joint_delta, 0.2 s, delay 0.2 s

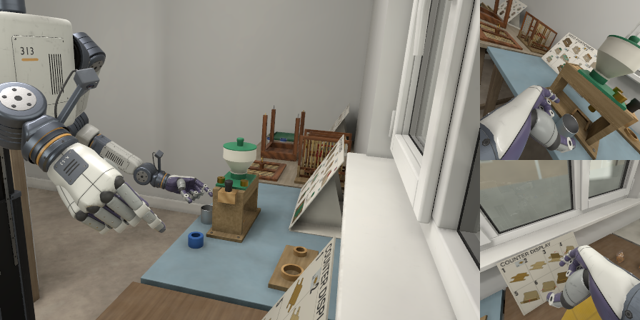R joints 75 79 -87 124 31 -51 128, 567 -311 355, 50 50 -71, 71 -71 0, 40, tips 15 9 124, 15 85 125, 6 44 74, -10 40 66, -22 39 59. L joints -41 26 12 97 33 13 76, 362 426 77, 81 -47 -36, -50 -87 0, 55, tips 15 1 124, 15 -95 126, 6 -43 74, -10 -40 66, -21 -39 60. Torso joints 807. Base. Camera 818 -763 585, -25 93 -28, 96 27 5

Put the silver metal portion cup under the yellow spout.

R500499500498500501499499t500500500i500500500m500500500r500500500l500500500 L544486479468492496486490t500494500i500509500m500500500r500500500l500500500 B500500500
